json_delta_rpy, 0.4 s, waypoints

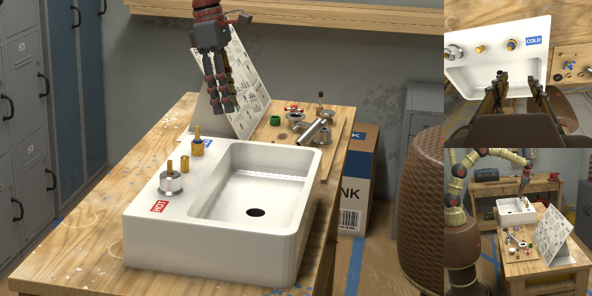R 462 413 1101, -26 -3 -96, 32 -94 -6, 48. Base. Camera -469 1630 1606, 57 -73 -37, -79 -62 2

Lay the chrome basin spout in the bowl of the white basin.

{"arm": {"position": {"x": 20.3, "y": -143.1, "z": -36.1}, "rotation": {"roll": 2.2, "pitch": 9.3, "yaw": 20.2}}, "base": {"forward": -0.1, "left": 0.1, "turn_left": 0.0}}
